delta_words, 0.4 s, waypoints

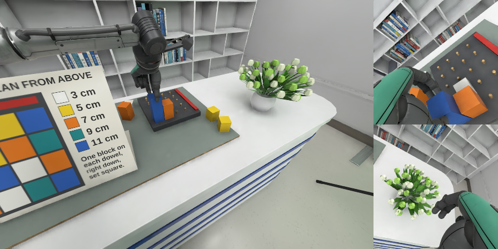R 467 -16 334, -1 100 -1, -20 1 98, 63, tips 15 8 125, 24 86 126, 6 85 125, -10 40 66, -21 39 59. L -115 240 427, 0 100 0, 49 0 -87, 36, tips 15 -21 124, 24 -72 125, 6 -72 125, -10 -43 56, -22 -42 51. Base. Head 0 22. Camera 386, 0 66 75, 100 0 0

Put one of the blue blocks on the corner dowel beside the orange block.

R right 0 open 1t500500500i500500500m500500500r500500499l501500499 L up 3 open 6t500503500i500496500m500496500r500500500l501500500 B500500500
